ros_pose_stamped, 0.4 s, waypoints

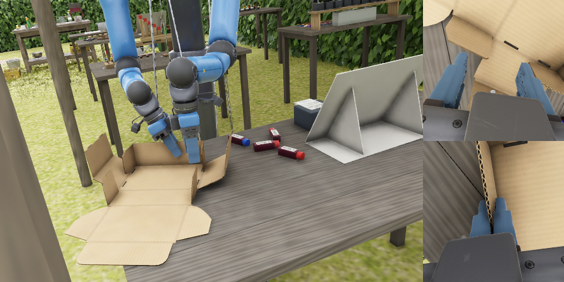R 406 26 47, 2 42 -90, 100 0 3, 7. L 569 113 116, 0 -1 -100, -95 -32 0, 62. Base. Camera 1475 331 536, -91 -16 -39, -13 99 -11
right_pose: {position: {x: 0.4056, y: 0.0260, z: 0.0475}, orientation: {x: -0.689, y: -0.692, z: -0.163, w: 0.145}}
right_gripper: {position: 0.0073}
left_pose: {position: {x: 0.5690, y: 0.1125, z: 0.1162}, orientation: {x: 0.811, y: -0.585, z: 0.002, w: 0.004}}
left_gripper: {position: 0.0620}
base: {forward: 0.0000, left: 0.0000, turn_left: 0.000}

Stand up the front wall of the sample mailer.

right_pose: {position: {x: 0.4061, y: 0.0259, z: 0.0462}, orientation: {x: -0.690, y: -0.691, z: -0.159, w: 0.147}}
right_gripper: {position: 0.0001}
left_pose: {position: {x: 0.6054, y: 0.1139, z: 0.1128}, orientation: {x: 0.709, y: -0.705, z: 0.001, w: 0.001}}
left_gripper: {position: 0.0940}
base: {forward: -0.0001, left: 0.0000, turn_left: 0.000}
